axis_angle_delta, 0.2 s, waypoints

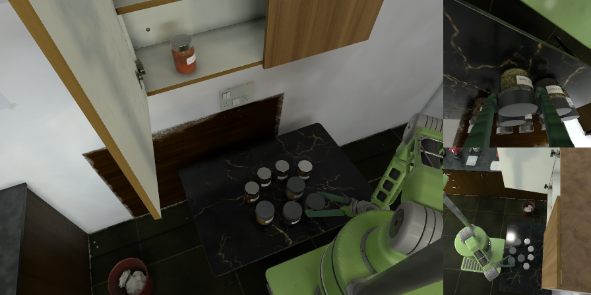R 450 -85 725, 59 39 -71, -55 84 0, 100. Camera 6 490 2066, 58 -15 -80, -34 -94 -6

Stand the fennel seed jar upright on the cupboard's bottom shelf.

position: 0.0 0.0 1.5; rotation: -0.74 0.43 -0.52 0.3; gripper: 8.5
